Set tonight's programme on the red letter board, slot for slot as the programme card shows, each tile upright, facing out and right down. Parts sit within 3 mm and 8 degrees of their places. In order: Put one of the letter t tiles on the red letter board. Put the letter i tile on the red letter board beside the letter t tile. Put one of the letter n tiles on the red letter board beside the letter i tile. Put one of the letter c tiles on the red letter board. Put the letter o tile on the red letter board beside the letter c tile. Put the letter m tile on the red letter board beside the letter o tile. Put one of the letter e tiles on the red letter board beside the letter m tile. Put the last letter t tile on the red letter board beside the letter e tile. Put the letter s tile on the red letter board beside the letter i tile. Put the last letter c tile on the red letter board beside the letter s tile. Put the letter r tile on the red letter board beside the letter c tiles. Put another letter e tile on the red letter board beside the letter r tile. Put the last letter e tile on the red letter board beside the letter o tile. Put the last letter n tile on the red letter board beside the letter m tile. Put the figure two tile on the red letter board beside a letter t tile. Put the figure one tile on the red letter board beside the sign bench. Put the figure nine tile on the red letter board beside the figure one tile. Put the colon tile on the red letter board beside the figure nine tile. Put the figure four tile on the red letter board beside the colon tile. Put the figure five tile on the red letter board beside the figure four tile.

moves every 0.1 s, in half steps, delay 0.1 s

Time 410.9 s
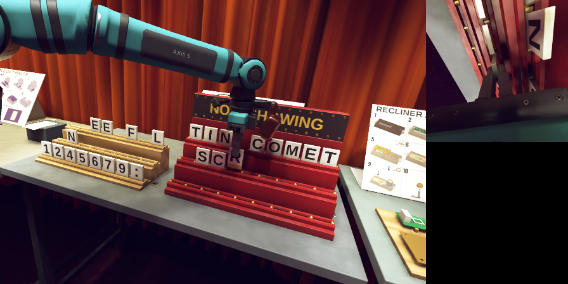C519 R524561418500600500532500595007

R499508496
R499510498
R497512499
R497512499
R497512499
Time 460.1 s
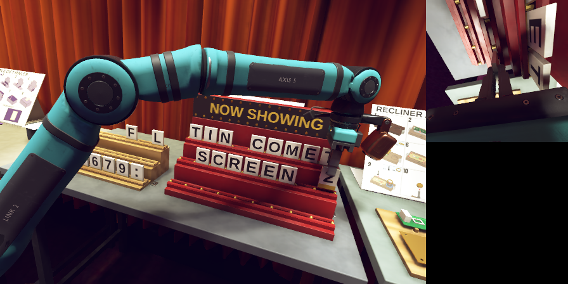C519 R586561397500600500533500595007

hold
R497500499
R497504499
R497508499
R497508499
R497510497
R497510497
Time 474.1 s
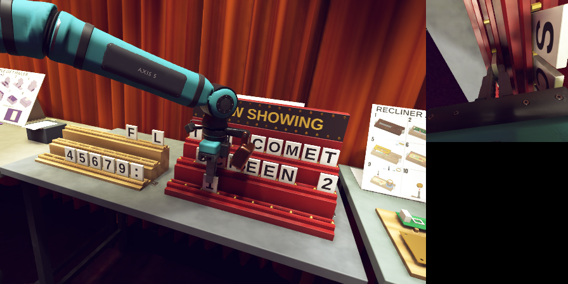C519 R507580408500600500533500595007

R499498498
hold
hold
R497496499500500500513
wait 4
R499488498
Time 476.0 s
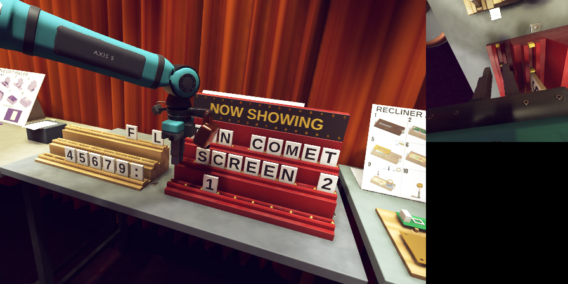C519 R478570416501600500533500595020

R368500533
R368502533
R368506533
R376512532
R387524528
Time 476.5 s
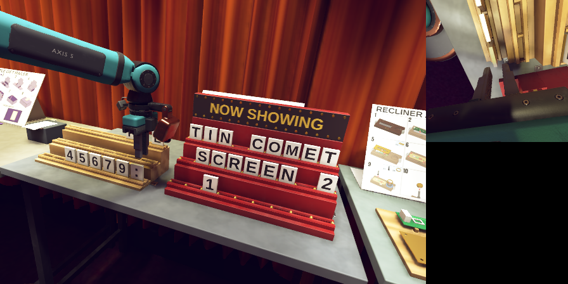C519 R450571423501600500533500595020

R418540520
R451554511
R479552505
R492542501
R498522501
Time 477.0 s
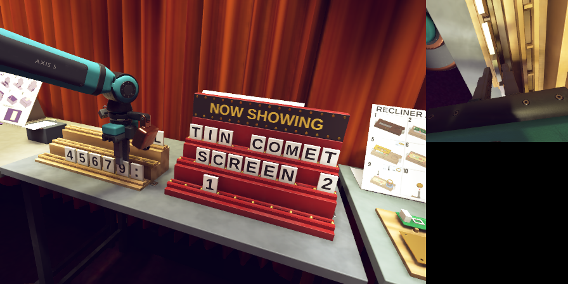C519 R436580427500600500533500595020

hold
R499500498
hold
hold
R499498498500500500480
hold
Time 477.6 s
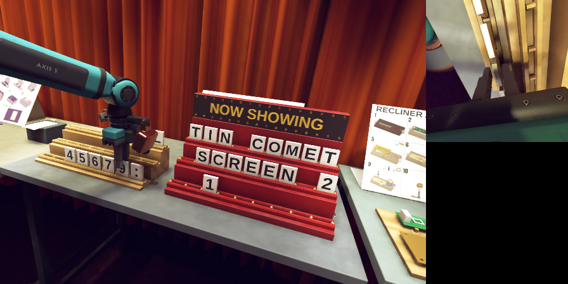C519 R436582427500600500533500595020

hold
hold
R499494498
R499482498
R499462498
R499436498
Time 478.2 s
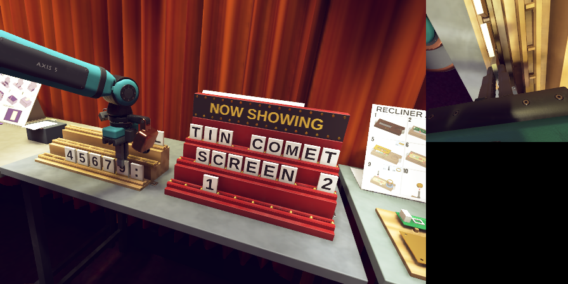C519 R436581427500600500533500595007

R501410497
R506392498
R521390493
R552402484
R580422475
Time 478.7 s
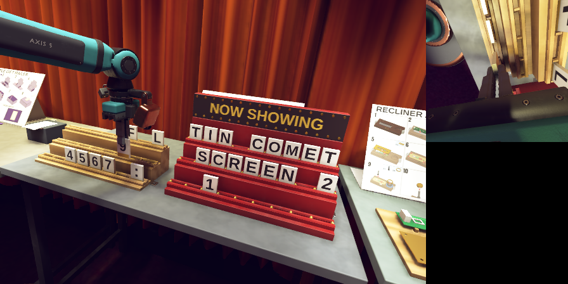C519 R438561426500600500532500595007

R603446469
R617464466
R623476464
R625484463
R624488461
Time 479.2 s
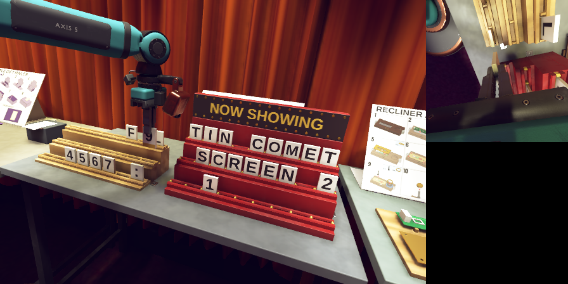C519 R462551420499600501532500595007

R624490462
R626490461
R627490463
R625490463
R625494463
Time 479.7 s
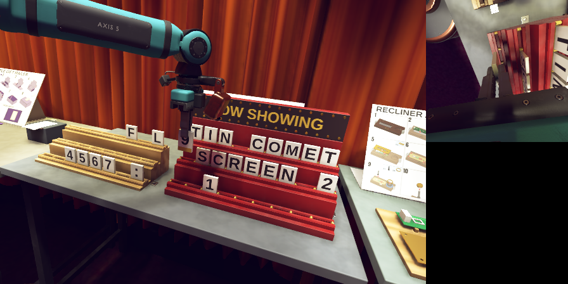C519 R489548412499600500533500595007

R622502462
R617518464
R602540469
R578564475
R547586484
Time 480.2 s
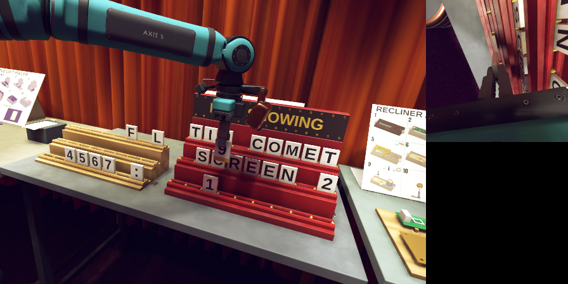C519 R514552405499600500533500595007

R521598493
R505592496
R499576498
R497552499
R497532499
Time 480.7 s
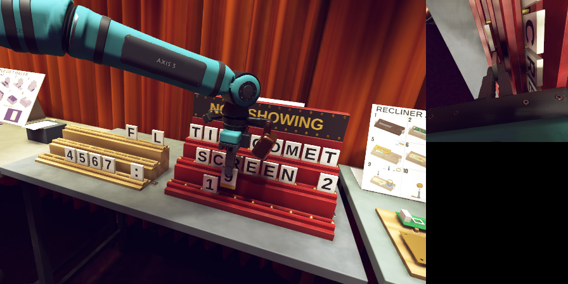C519 R519572404500600500533500595007

hold
hold
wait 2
R497500499
R497504499
R497508499
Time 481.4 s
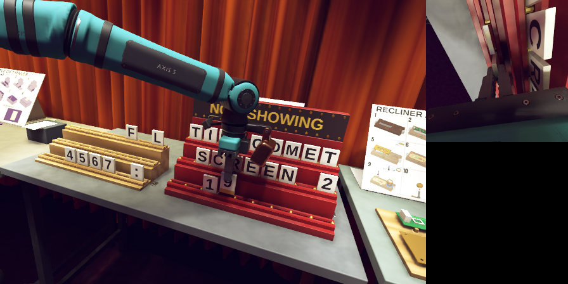C519 R519575404500600500533500595007

R497510499
R497510499
R497510499
R499510498
R499510498
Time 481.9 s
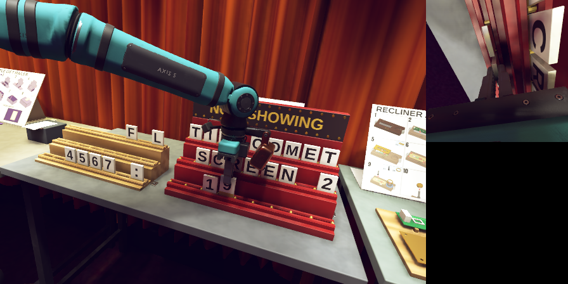C519 R519577404500600500533500595007

R499508498
R497506499
R497504499
hold
hold
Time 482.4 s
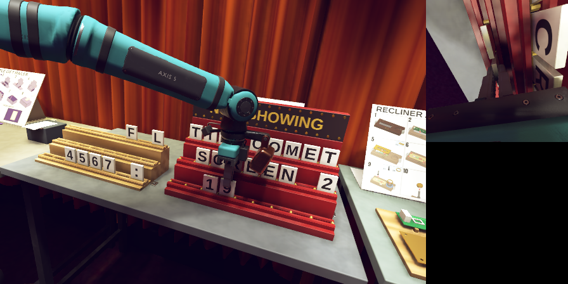C519 R519580404500600500533500595007

hold
R497496497500500500513
hold
hold
R497488499
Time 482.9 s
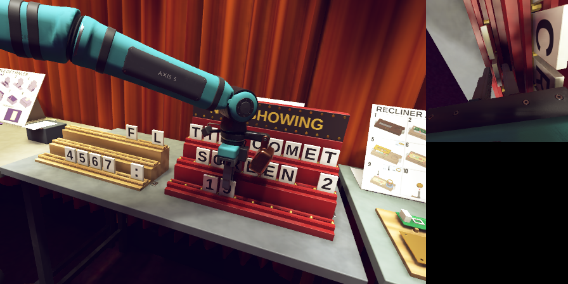C519 R519580404500600500533500595020

R497474499
R486458503
R470448506
R439452515
R409464523
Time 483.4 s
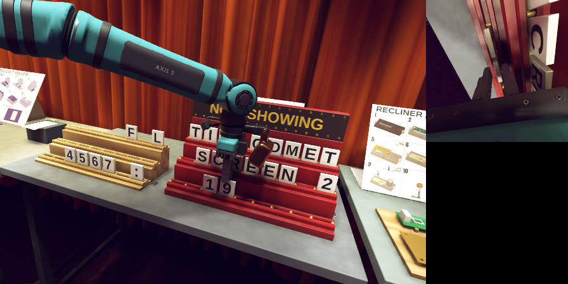C519 R517574404500600500533500595020

R383480530
R371490532
R369496532
R369498532
R370498534
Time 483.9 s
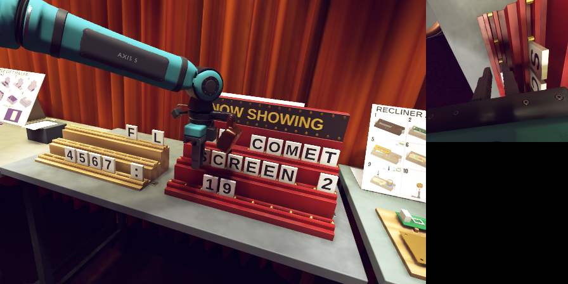C519 R494570411500600500533500595020

R370498534
R368500533
R369506532
R377514530
R389524528
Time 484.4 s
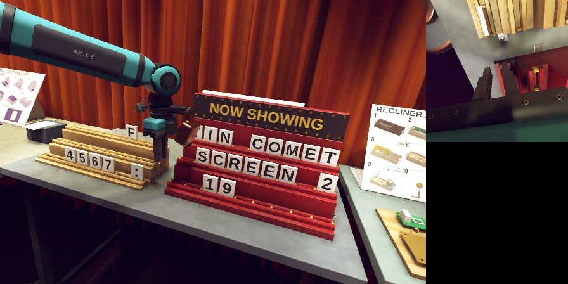C519 R465570418501600500533500595020

R418540520
R451554513
R479552505
R492540501
R497522499
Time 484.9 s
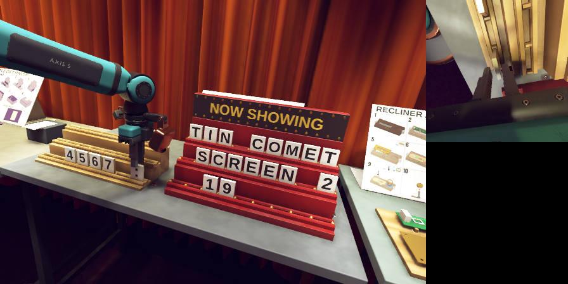C519 R449579423500600500533500595020

hold
hold
hold
R500498500500500500480
hold
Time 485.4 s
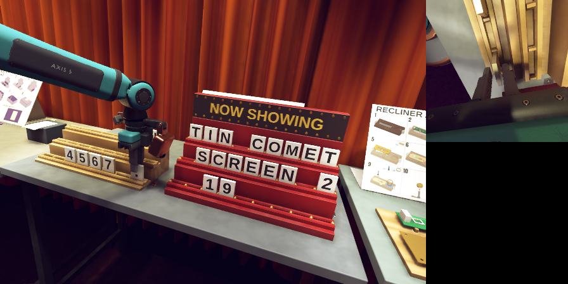C519 R449583423500600500533500595020

hold
hold
R497496499
R497488499
R499474498
R505450496
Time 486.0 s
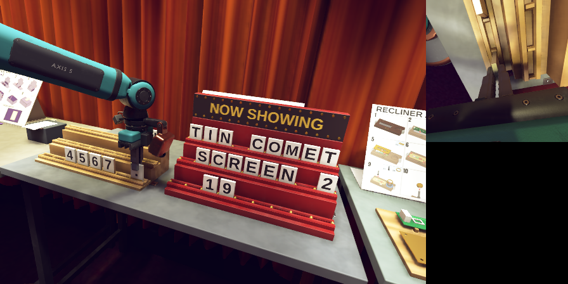C519 R449582423500600500533500595007

R513424494
R536410488
R563412480
R592426473
R609442467
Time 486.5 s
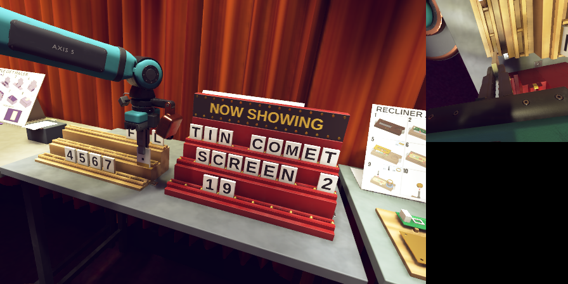C519 R456566421500600500533500595007

R617456464
R620466463
R623470464
R623472464
R623472464
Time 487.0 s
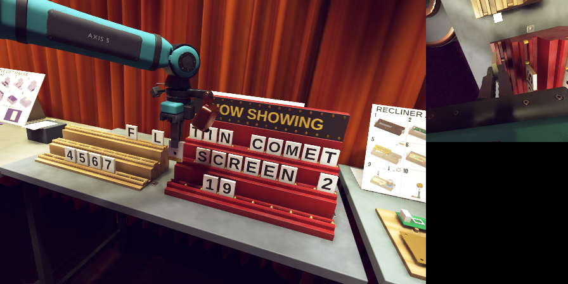C519 R482557413499600500533500595007

R622472462
R622472462
R622474462
R623480464
R623490464
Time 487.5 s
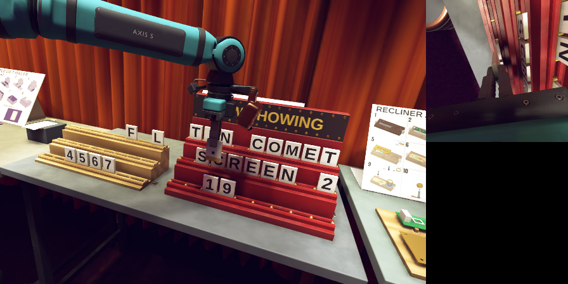C519 R510551406499600500533500595007

R609512467
R592536473
R559566482
R532588489
R509594495
